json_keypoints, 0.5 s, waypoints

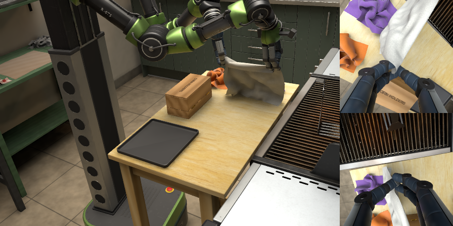R 720 -17 170, 15 -2 -99, -23 -97 -1, 0, tips 0 -6 144, 12 1 145, -12 2 146. L 532 -4 171, 20 -6 -98, 39 -91 13, 0, tips 0 3 145, 12 -5 146, -12 -2 146. Base. Camera 915 -1161 687, -41 76 -51, 90 41 -11
{"right": {"points": [702.9, -14.3, 289.0, 722.7, -7.1, 170.4, 718.2, -26.6, 170.2], "thumb": [0.0, -5.9, 143.9], "index": [11.5, 1.0, 145.0], "middle": [-11.5, 2.4, 146.0]}, "left": {"points": [507.8, 2.9, 288.3, 536.1, -12.9, 172.3, 528.4, 5.4, 169.7], "thumb": [0.0, 3.1, 145.4], "index": [11.5, -4.6, 146.3], "middle": [-11.5, -1.9, 146.3]}, "base": [0.0, 0.0, 0.000]}

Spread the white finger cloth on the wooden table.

{"right": {"points": [699.6, -82.4, 237.4, 712.4, -74.3, 118.0, 708.4, -93.9, 117.9], "thumb": [0.0, 24.1, 123.5], "index": [11.5, -21.4, 131.1], "middle": [-11.5, -22.6, 131.0]}, "left": {"points": [507.5, -62.5, 237.2, 526.4, -80.0, 119.5, 518.5, -61.8, 117.2], "thumb": [0.0, -30.3, 120.9], "index": [11.5, 21.4, 130.4], "middle": [-11.5, 23.8, 129.6]}, "base": [0.1, 0.0, 0.000]}
